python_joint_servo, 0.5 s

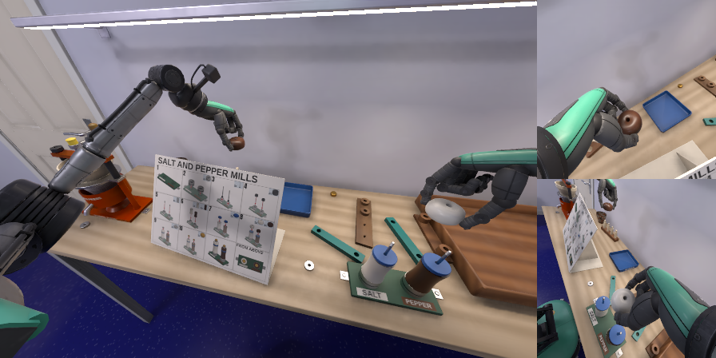R joints 90 84 -70 116 118 -69 -1, 403 -233 269, -22 26 -94, 77 64 -1, 29, tips 15 16 124, 15 76 125, 7 45 63, -10 43 56, -22 42 50. L joints 69 50 -38 90 76 -79 26, 582 226 273, -6 -34 -94, -99 17 0, 29, tips 15 -15 124, 15 -74 126, 6 -45 63, -10 -43 56, -22 -42 51. Torso joints 287. Base. Camera 123 19 506, 77 19 -61, 22 -98 -2
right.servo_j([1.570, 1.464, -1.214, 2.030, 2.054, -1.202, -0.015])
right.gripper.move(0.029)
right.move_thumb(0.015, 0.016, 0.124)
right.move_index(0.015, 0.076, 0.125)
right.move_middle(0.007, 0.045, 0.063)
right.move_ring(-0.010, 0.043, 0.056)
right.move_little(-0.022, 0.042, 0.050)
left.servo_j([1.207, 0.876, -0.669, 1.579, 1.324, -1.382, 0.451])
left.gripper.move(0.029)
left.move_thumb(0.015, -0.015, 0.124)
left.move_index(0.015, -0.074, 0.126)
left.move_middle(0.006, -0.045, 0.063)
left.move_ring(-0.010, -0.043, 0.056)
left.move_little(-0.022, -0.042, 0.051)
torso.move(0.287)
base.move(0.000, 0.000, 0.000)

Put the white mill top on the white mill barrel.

right.servo_j([1.473, 1.451, -1.268, 2.063, 1.980, -1.070, -0.034])
right.gripper.move(0.014)
right.move_thumb(0.016, 0.032, 0.122)
right.move_index(0.017, 0.059, 0.122)
right.move_little(-0.021, 0.042, 0.050)
left.gripper.move(0.014)
left.move_thumb(0.016, -0.032, 0.122)
left.move_index(0.017, -0.058, 0.122)
left.move_ring(-0.011, -0.043, 0.056)
